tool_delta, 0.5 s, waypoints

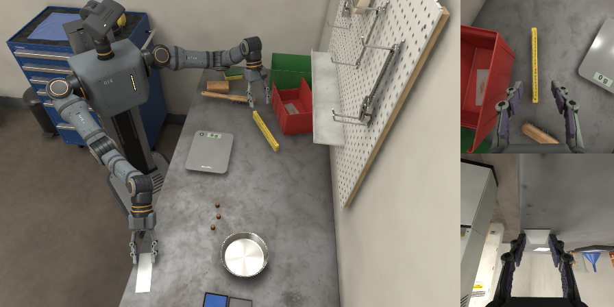R -278 983 415, 3 69 -72, 100 0 5, 44. L 118 872 1048, 16 90 -40, -93 0 -36, 56. Camera 1003, 0 76 66, 100 0 0

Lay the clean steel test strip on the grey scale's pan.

R489501490500500500486 L507500486
